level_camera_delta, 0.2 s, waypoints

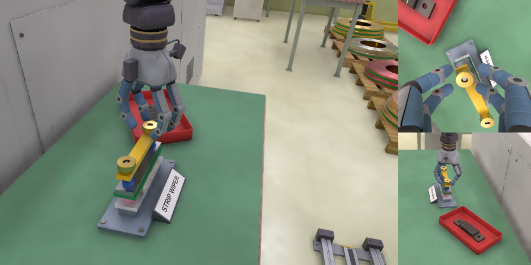R -74 308 504, -1 100 0, 83 1 -56, 38, tips 18 -26 147, 18 28 147, -18 26 146, -18 -27 147. Base. Camera 433, 3 54 84, 100 -6 0

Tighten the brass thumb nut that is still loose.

R500501500500500500497t500501500i500498500m500499500r500502500 B500500500
